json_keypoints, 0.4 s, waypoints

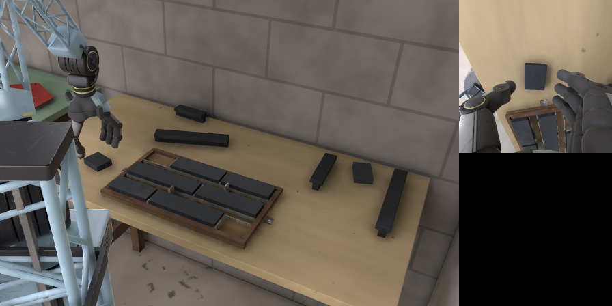R 593 20 74, 2 -2 -100, 75 -66 3, 77, tips 0 -51 176, 30 49 178, 0 49 178, -30 49 178. Base. Camera -620 -352 836, 84 -3 -54, -2 -100 2
{"arm": {"points": [589.9, 22.1, 193.6, 556.4, 51.6, 72.1, 629.1, -12.4, 75.2], "thumb": [0.0, -51.4, 176.0], "index": [30.3, 49.1, 178.0], "middle": [0.0, 48.8, 178.4], "ring": [-30.3, 48.7, 178.4]}, "base": [0.0, 0.0, 0.000]}

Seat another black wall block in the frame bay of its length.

{"arm": {"points": [590.2, 22.0, 183.7, 557.3, 52.4, 62.0, 630.8, -12.4, 65.5], "thumb": [0.0, -51.8, 175.8], "index": [30.3, 49.2, 178.7], "middle": [0.0, 48.7, 178.5], "ring": [-30.3, 48.6, 178.5]}}
